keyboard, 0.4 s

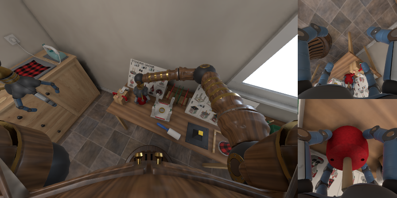R -70 815 540, -1 100 7, -83 -5 56, 104, tips 0 -63 179, 63 0 179, 0 61 179, -61 0 179. L -645 527 334, 0 100 0, -89 0 45, 130, tips 0 75 179, 74 0 179, 0 -74 179, -75 0 179. Base. Head 0 57. Camera 869, 0 84 54, 100 0 0

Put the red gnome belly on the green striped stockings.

R> r23 x16 thumb 0 7 -2 index -9 0 -3 middle 0 -9 -3 ring 9 0 -3
